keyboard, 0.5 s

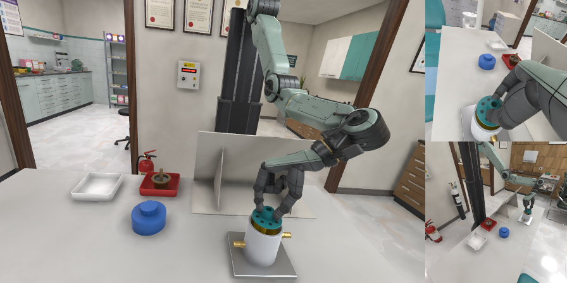R 163 297 380, -20 94 -28, -82 -1 57, 10, tips 20 35 148, 22 73 151, 8 54 76, -13 52 67. Base. Camera 445, 4 35 93, 99 -10 0

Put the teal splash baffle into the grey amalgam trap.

> f28 w1 x10
